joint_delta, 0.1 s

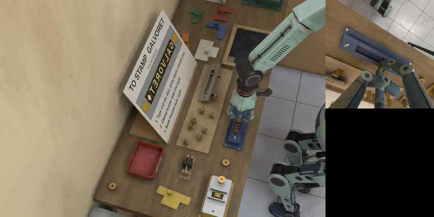R joints -36 15 120 -10 38 -57, 307 237 68, -1 -1 -100, -17 98 -1, 22, tips 0 29 102, 12 6 146, -13 7 147. Torso joints 220. Base. Camera 90 1174 1422, 29 -50 -81, -88 -48 -2

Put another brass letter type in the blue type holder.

R500508501499491522485t500500500i492499496m507500497
